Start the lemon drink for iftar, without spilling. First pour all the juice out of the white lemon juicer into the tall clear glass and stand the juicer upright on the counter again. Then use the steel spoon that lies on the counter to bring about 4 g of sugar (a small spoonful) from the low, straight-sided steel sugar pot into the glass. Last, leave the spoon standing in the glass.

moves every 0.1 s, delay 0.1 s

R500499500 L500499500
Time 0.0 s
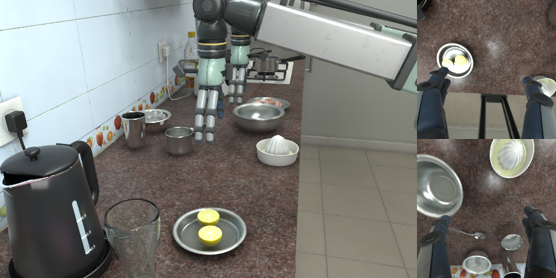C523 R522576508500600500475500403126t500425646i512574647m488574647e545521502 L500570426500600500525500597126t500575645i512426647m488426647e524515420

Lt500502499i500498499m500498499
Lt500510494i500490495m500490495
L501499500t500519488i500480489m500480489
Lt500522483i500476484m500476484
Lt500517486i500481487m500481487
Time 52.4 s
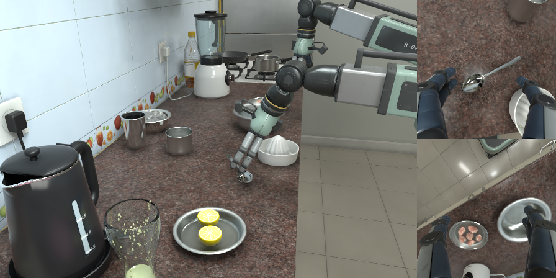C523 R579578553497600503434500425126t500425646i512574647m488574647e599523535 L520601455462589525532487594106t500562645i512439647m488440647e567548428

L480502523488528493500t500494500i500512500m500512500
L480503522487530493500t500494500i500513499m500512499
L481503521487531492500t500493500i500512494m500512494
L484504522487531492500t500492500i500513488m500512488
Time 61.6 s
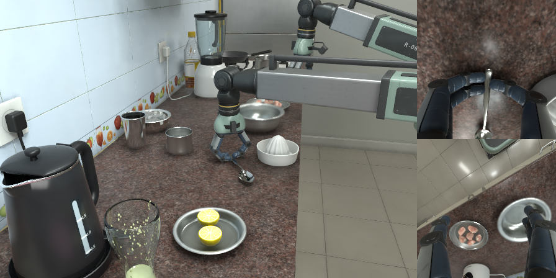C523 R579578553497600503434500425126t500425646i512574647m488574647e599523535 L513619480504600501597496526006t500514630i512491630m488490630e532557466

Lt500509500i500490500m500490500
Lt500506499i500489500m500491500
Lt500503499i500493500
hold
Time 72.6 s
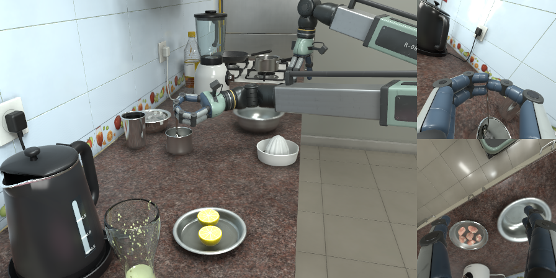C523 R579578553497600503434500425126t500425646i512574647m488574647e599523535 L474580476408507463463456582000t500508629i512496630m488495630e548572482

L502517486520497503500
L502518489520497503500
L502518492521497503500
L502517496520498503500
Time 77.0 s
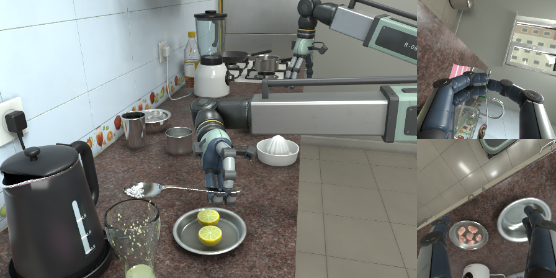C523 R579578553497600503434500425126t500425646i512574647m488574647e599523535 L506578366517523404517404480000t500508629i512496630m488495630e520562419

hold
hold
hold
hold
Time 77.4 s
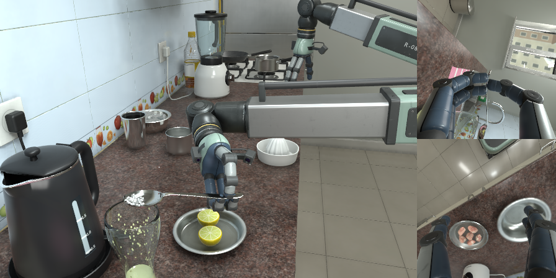C523 R579578553497600503434500425126t500425646i512574647m488574647e599523535 L506579364519523405517404480000t500508629i512496630m488495630e519563417

L501494499500500496500
L501488497501501491500
L501482495501503486500
L501479493501504483500
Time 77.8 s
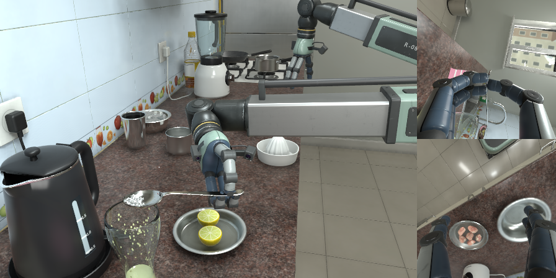C523 R579578553497600503434500425126t500425646i512574647m488574647e599523535 L506577363520523405511403479000t500508629i512496630m488495630e518562416

L500479492501506481500
L499479491501507480500
L497479490500507479500
L495479490499507479500
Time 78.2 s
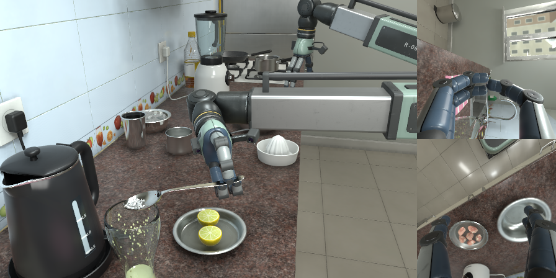C523 R579578553497600503434500425126t500425646i512574647m488574647e599523535 L506569361518519404486403478000t500508629i512496630m488495630e519557415

L492480490499508479500
L491481490499508480500
L489482491498508480500
L488483491498508480500
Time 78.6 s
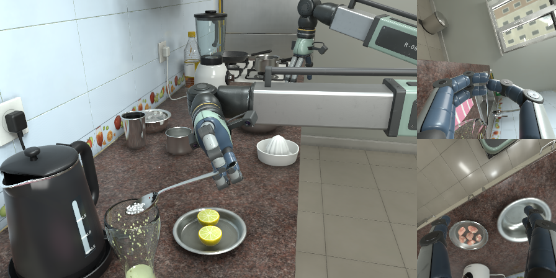C523 R579578553497600503434500425126t500425646i512574647m488574647e599523535 L503562357513514402460410481000t500508629i512496630m488495630e520554412

L486484492498508480500
L485484493498508480500
L483485494497509480500
L482487495496509480500
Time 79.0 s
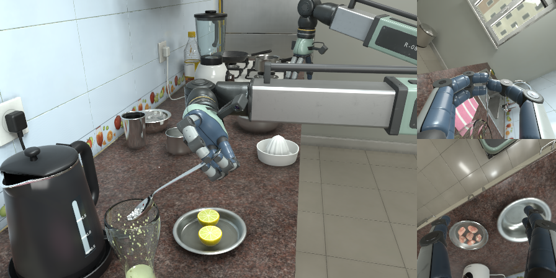C523 R579578553497600503434500425126t500425646i512574647m488574647e599523535 L498557354507509401437423489000t500508629i512496630m488495630e519551411

L481489496496509481500
L480491497496509481500
L479493497496508481500t500485487i500509496m500510494
L479495498496508482500
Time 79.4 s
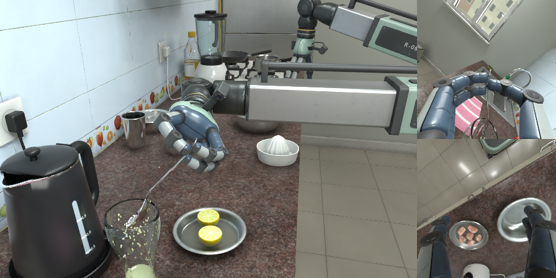C523 R579578553497600503434500425126t500425646i512574647m488574647e599523535 L491553353497504400420440500000t500508629i512496630m488495630e517550410

L481498499496507484500
L485499500497507486500
L490500500
L496500500499502496500
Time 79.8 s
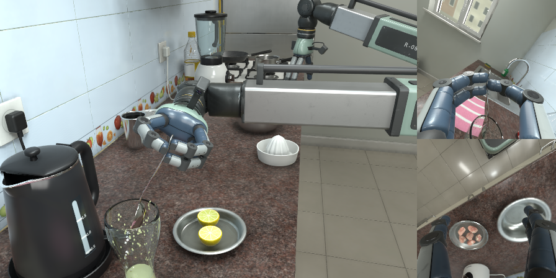C523 R579578553497600503434500425126t500425646i512574647m488574647e599523535 L484552353489501401410458509000t500508629i512496630m488495630e515551409

hold
hold
hold
hold
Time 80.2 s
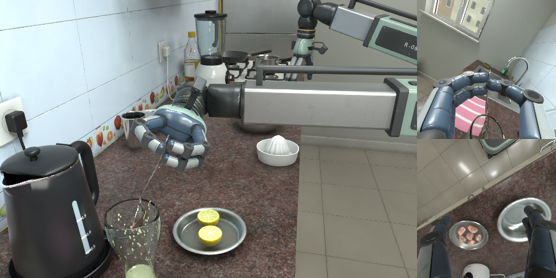C523 R579578553497600503434500425126t500425646i512574647m488574647e599523535 L483553353489501401409459510000t500508629i512496630m488495630e515552409

L501490499
L501480499
L502469500
L502464502500501500500
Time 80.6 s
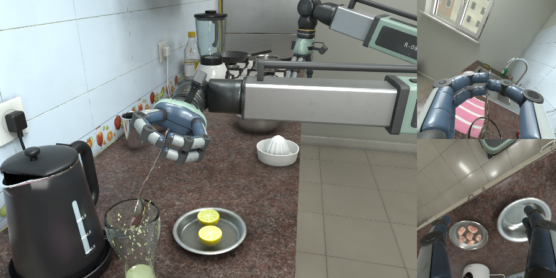C523 R579578553497600503434500425126t500425646i512574647m488574647e599523535 L483549353488501401409459510000t500508629i512496630m488495630e515550409

L501465508501503501500
L500472517502505502500
L499486532503509504500
L498499546504513505500
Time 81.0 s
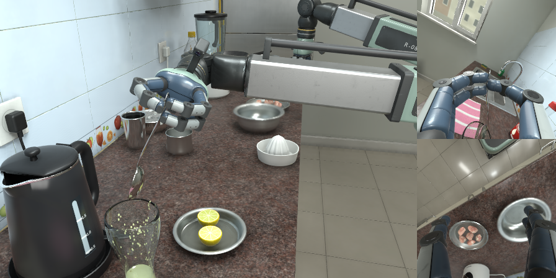C523 R579578553497600503434500425126t500425646i512574647m488574647e599523535 L484538356485502401410458513000t500508629i512496630m488495630e517539411

L498509555504516506500
L498513558505517505500
L498515559505517505500
L498516559505517505500
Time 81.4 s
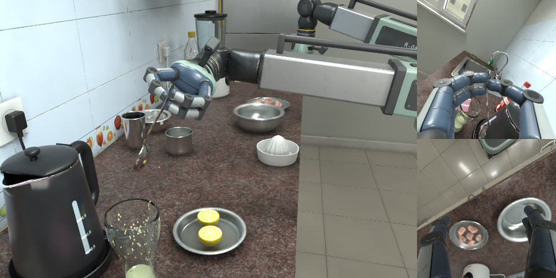C523 R579578553497600503434500425126t500425646i512574647m488574647e599523535 L482541376466506406417451527000t500508629i512496630m488495630e526539424

L498517559505517504500
L498516559505517504500
L498516559504516504500
L498516559504516504500
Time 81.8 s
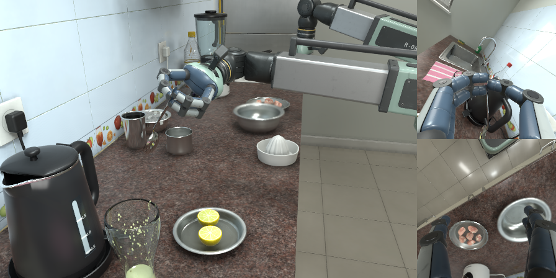C523 R579578553497600503434500425126t500425646i512574647m488574647e599523535 L481547397447509416427445540000t500508629i512496630m488495630e535542437

L499517559504516503500
L499517559505516502500
L498517558505515502500
L498517558504515502500
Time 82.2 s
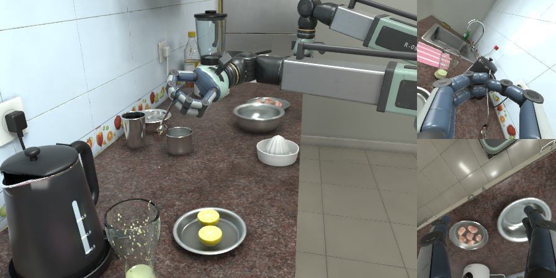C523 R579578553497600503434500425126t500425646i512574647m488574647e599523535 L480553419431510428438440551000t500508629i512496630m488495630e543547449

L498517558504515502500
L498517559504515502500
L498517558505515502500
L498517558505514501500
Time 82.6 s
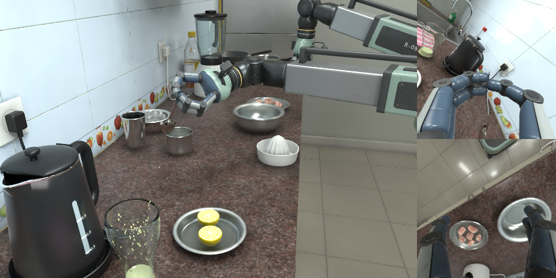C523 R579578553497600503434500425126t500425646i512574647m488574647e599523535 L479560440419512442449436558000t500508629i512496630m488495630e548552460

L498516556505513501500
L498515552505512501500
L498514545504511501500
L499511536503509500500
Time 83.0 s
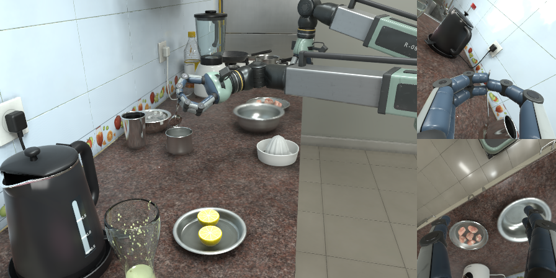C523 R579578553497600503434500425126t500425646i512574647m488574647e599523535 L478566461411513456460432561000t500508629i512496630m488495630e551556470

L499506522
hold
L500500502501501500500
hold
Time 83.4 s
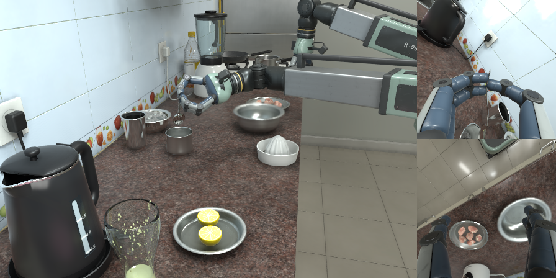C523 R579578553497600503434500425126t500425646i512574647m488574647e599523535 L478568469409514462463431562000t500508629i512496630m488495630e552558475

hold
hold
hold
hold
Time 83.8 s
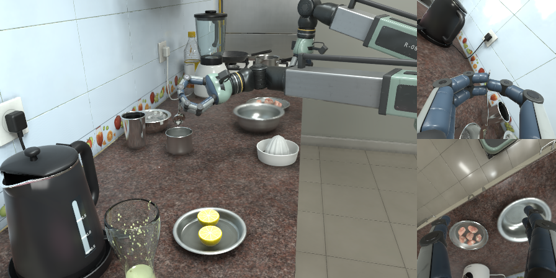C523 R579578553497600503434500425126t500425646i512574647m488574647e599523535 L478568469408514462464430562000t500508629i512496630m488495630e552558475

L500498498
hold
hold
hold
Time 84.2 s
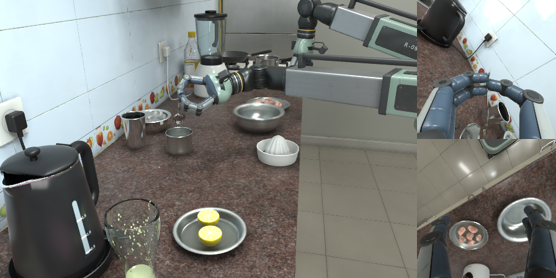C523 R579578553497600503434500425126t500425646i512574647m488574647e599523535 L478568468408514462464430562000t500508629i512496630m488495630e552558475

L499500503496500499500
L499500507492501498500
L498502513487502497500
L498503515483502497500
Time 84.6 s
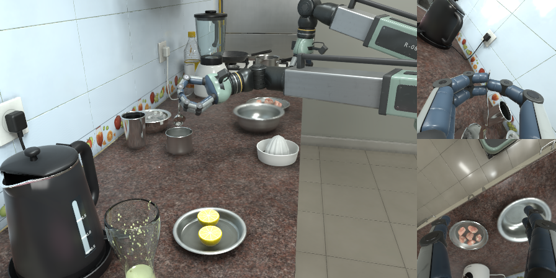C523 R579578553497600503434500425126t500425646i512574647m488574647e599523535 L478568470408513462463435566000t500508629i512496630m488495630e552558476

L497506517481502497500
L497509517481502497500
L498512516482502497500
L499515512485502498500
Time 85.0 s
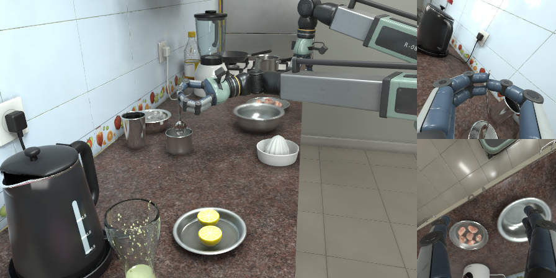C523 R579578553497600503434500425126t500425646i512574647m488574647e599523535 L476571476408508462463453580000t500508629i512496630m488495630e551563481

L501519505
L502522497499501500500
L504520490508499501500
L505518485514498502500
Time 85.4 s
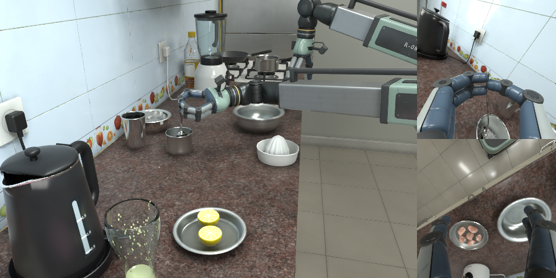C523 R579578553497600503434500425126t500425646i512574647m488574647e599523535 L477578478407506463464461584000t500508629i512496630m488495630e551570484

L505515485518498503500
L506516486519498503500m500509495
L506517488520497503500
L505518491520497503500
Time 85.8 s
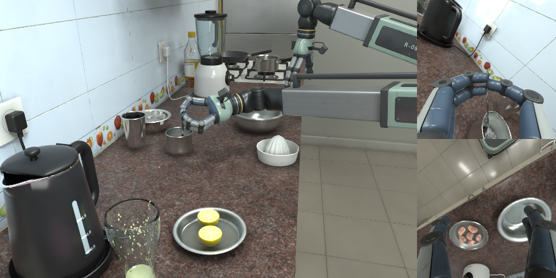C523 R579578553497600503434500425126t500425646i512574647m488574647e599523535 L479584473408510462463443573000t500508629i512496630m488495630e553573480

L504518495520497503500
L503518499519498503500
L503514498519498503500
L503510496519498504500
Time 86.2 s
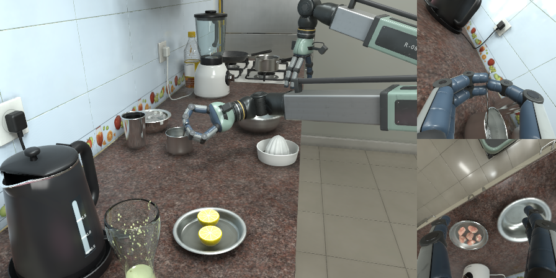C523 R579578553497600503434500425126t500425646i512574647m488574647e599523535 L480591471409516462464425556000t500508629i512496630m488495630e554576478

L503505490519497504500
L503502485519497504500
L503500483519497504500
L503499484520498505500
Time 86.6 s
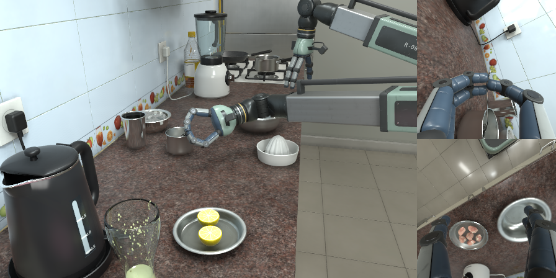C523 R579578553497600503434500425126t500425646i512574647m488574647e599523535 L481593468409520463466413536000t500508629i512496630m488495630e555576475

L502499487520498505500
L502499489519498505500
L502499491519497505500
L502499493519497505500
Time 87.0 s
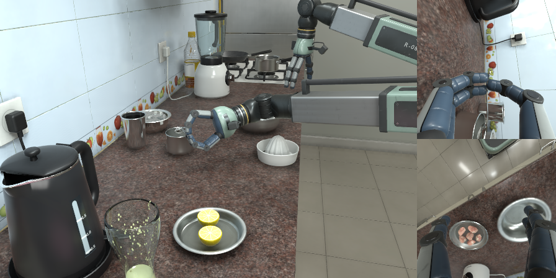C523 R579578553497600503434500425126t500425646i512574647m488574647e599523535 L482593463409523466471405513000t500508629i512496630m488495630e556575469

L502499496519497505500
L502498498519498505500
L501498500517499505500
L501498500513499504500
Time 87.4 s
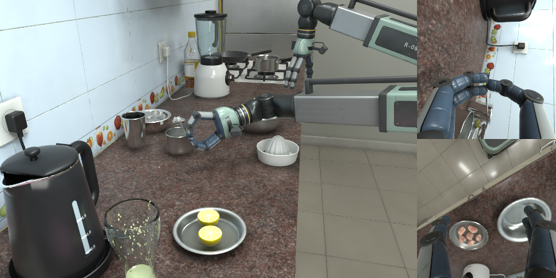C523 R579578553497600503434500425126t500425646i512574647m488574647e599523535 L483593462408525469477403489000t500508629i512496630m488495630e557574466

L500499500508499503500
hold
hold
hold
